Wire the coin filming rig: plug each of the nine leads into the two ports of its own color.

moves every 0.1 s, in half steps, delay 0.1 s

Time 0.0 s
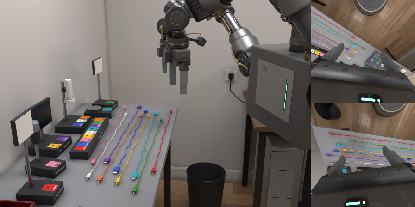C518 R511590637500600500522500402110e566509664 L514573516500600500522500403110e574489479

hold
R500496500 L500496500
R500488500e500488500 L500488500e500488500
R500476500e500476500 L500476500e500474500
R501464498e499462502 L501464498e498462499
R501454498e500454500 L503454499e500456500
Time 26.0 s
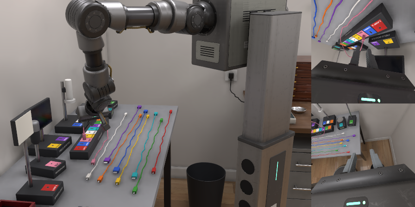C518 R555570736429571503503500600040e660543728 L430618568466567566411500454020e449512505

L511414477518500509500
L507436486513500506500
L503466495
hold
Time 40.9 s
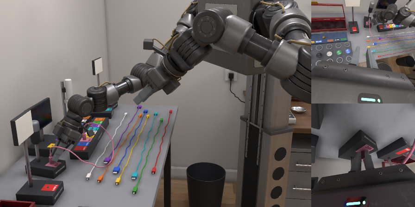C518 R403642533455581464563500422012e486583601 L486569477437570533548500588020e579542429

R499536502
R499540502
R495508497501500498500
hold
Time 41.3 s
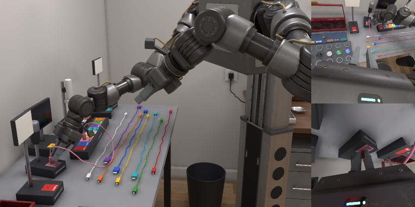C518 R403643533454581463563500422012e486582601 L486569477437570533548501588020e579542429

hold
R495508497
hold
hold
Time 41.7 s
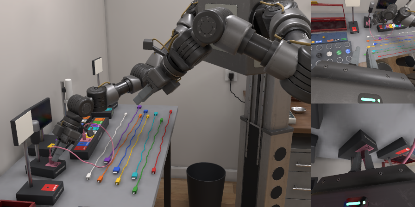C518 R403642533455581463563500423012e486583601 L486569477437570533548500588020e579542429

R496504498
hold
hold
hold
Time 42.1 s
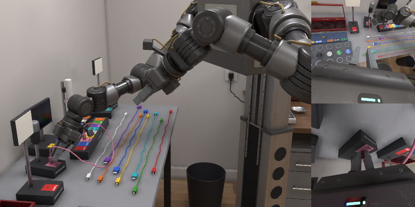C518 R403642533455582463563500423012e486583601 L485570476438571534548500588020e579542429

R498502499500500500500
hold
hold
hold
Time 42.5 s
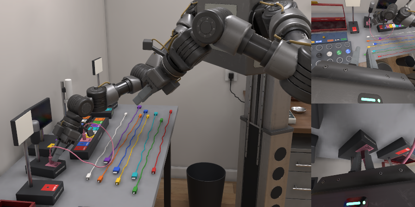C518 R403642533455582464563500422012e486583602 L485570476438571534548500588020e579542429

hold
R500500500
hold
hold
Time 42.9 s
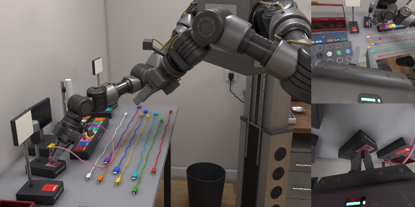C518 R403642533455582464563500422012e486584602 L485570476438571534548500588020e579542429

hold
R500500500500500500510
R500500500500500500508
hold
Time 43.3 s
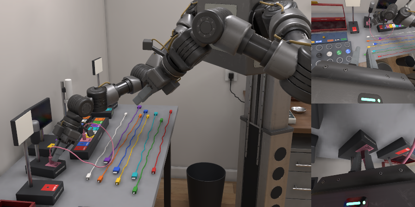C518 R403642533455582463563500422022e486584602 L485570476438571534548500588020e579542429

hold
R503496504
R507486508
R515470516
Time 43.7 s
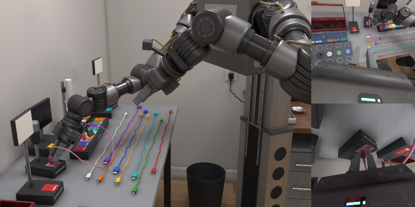C518 R403642533455582464563500422020e487585603 L485570476438571534548500588020e579542429

R530444525499500502500
R543420536496500505500
R546406538491500509500
R541402535489500515500
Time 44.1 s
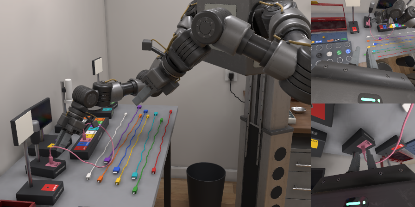C518 R409630538453580462563500423020e495595610 L485570476438571534548500588020e579542429

R535400528484500519500
R526408524484500519500
R518422518489500515500
R511446510494500508500
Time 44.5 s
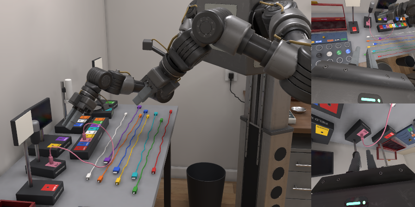C518 R416611544444570455563500423020e502602614 L485570476438571534548500588020e579542429

R505472504
R502492501497500501500
hold
hold
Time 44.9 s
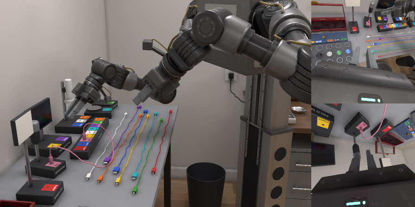C518 R417606545443567453563500422020e503602614 L485570476438571534548500588020e579542429

R504502491507486508512
R511502481514472518500
R517504468522452533500
R522508464528436544500
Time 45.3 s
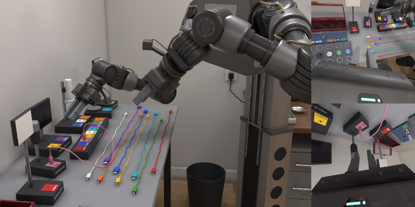C518 R418606542443566450572510431032e503602615 L485570476438571534548500588020e579542429

R523510462532428553500
R522510464531428557500
R520512467532428559500
R519514469532428562500
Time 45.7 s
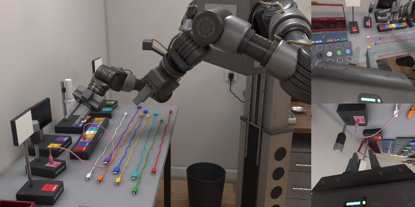C518 R423608535448558437584550477032e496601625 L485570476438571534548500588020e579542429

R517514473532432564500
R517516473533434566500
R517516475532434568500
R516518476532434568500
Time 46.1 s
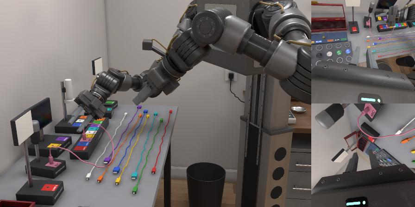C518 R426611529455552427552581526032e487596634 L485570476438571534548500588020e579542429

R514520480532436568500
R516524481531436570500
R513524482531438570500
R513526482531438570500
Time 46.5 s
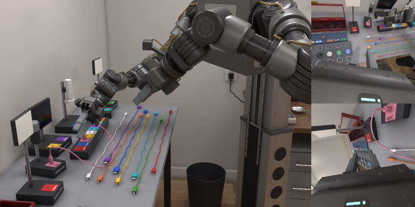C518 R429616525465549420492583555032e479589638 L485570476438571534548500588020e579542429

R513526482529438569500
R514530485527436568500
R511532485527436568500
R510536487525436568500
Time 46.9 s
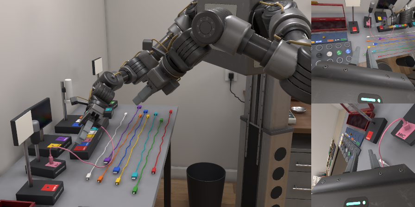C518 R432620522475551418440558555032e474583637 L485570476438571534548500588020e579542429

R510540487524434567500
R512546488521436563500
R509556486514450549500
R509564486508468530500
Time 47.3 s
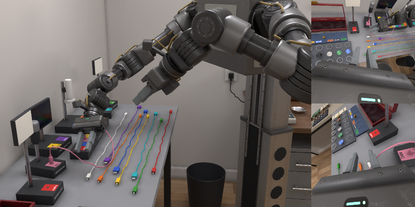C518 R434630519488556418403509520032e468574629 L485570476438571533548500588020e579542429

R504560491504484515500
R503548495
R501528498
hold
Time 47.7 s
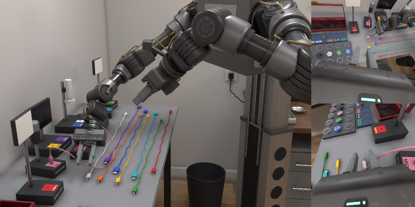C518 R435641517492557418400499510032e471576623 L485570476438571534548500588020e579542429

R500500500
hold
hold
R505508504500500500489
R506516510501498498500
